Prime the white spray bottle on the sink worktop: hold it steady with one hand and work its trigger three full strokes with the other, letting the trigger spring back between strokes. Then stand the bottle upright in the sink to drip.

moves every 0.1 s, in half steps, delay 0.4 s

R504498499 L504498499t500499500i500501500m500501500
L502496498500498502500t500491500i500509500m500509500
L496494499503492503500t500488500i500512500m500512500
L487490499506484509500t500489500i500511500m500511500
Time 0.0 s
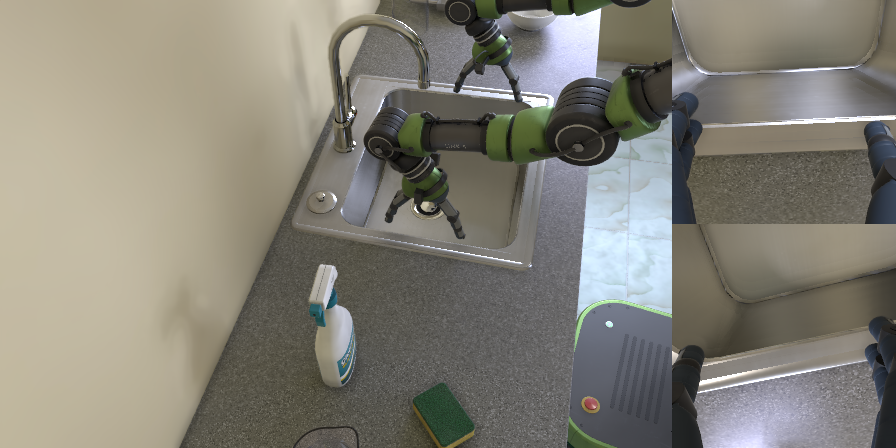C550 R565750555500600500409500542126t500425646i512574647m488574647e623664527 L518751455500600500591500458126t500575645i512426647m488426647e576664428

R503496497 L477486499509474514500t500489500i500511500m500511500
L471482498510468518500t500489500i500511500m500511500
L464480496511464520500t500489500i500511500m500511500
L464478494513462522500t500489500i500511500m500511500
L467476489513460522500t500489500i500511500m500511500
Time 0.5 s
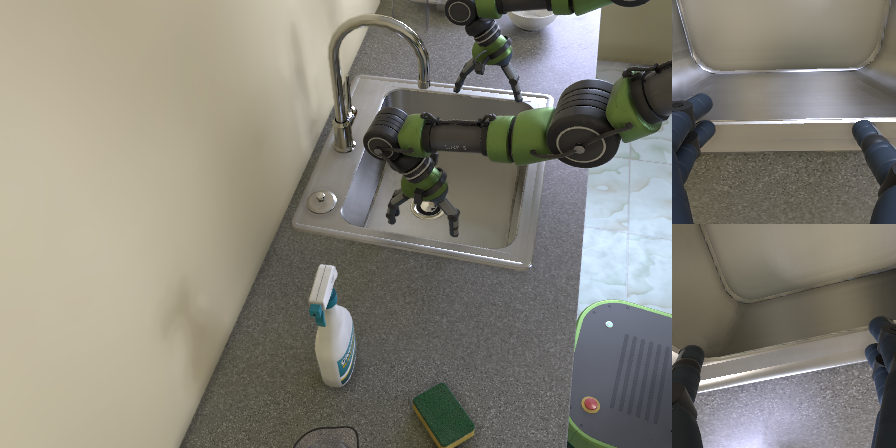C550 R565750555500600500409500542126t500425646i512574647m488574647e623664528 L517750455498600501592502461108t500564646i512438647m488438647e576665427

L470476484514460524500t500499500i500501500m500501500
L474474477513460522500t500491499i500507499m500507499
L479472472513462522500t500496500i500504500m500504500
L483472469513462522500
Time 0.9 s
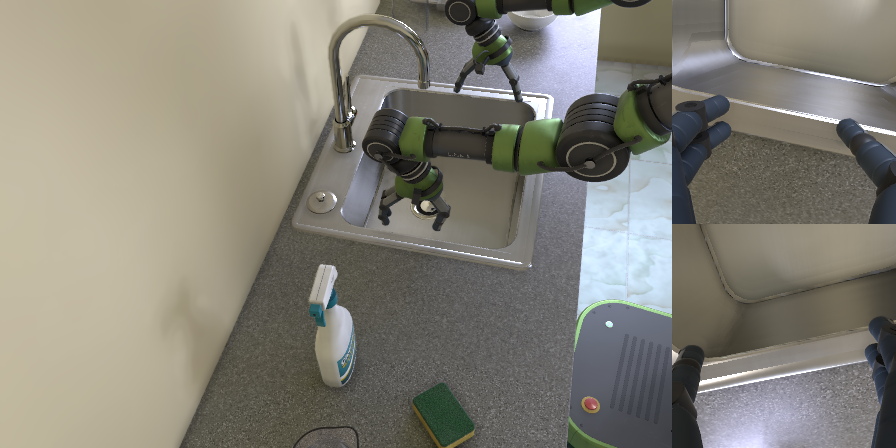C550 R565750554500600500409500542126t500425646i512574647m488574647e623664527 L510747455486599506597515481082t500550646i512451647m488451647e579669423

L487472468514462524500t500490499i500509500m500509500
L488472466514460524500t500499500i500501500m500501500
L490472465513460522500t500502500
L490472463511460522500
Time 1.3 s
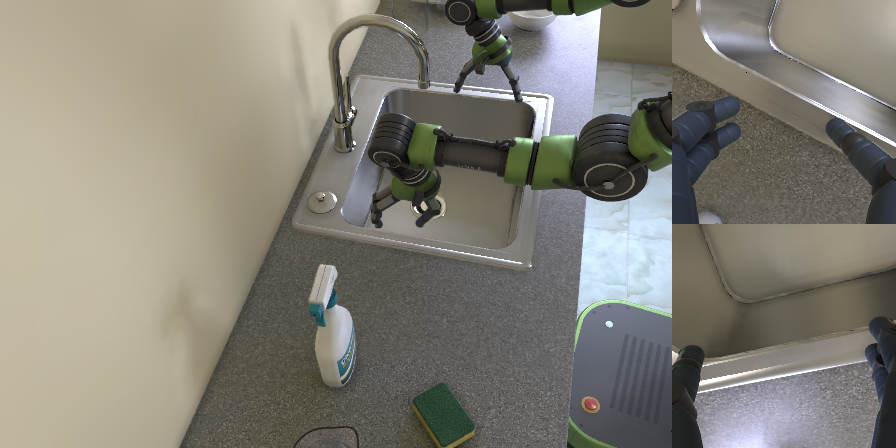C550 R565750555500600500409500542126t500425646i512574647m488574647e623664527 L505743451472596508596528506066t500541646i512459646m488459646e586675417

L492474463511460522500
L492474465511462522500
L492474465513462522500
L492474465514462524500
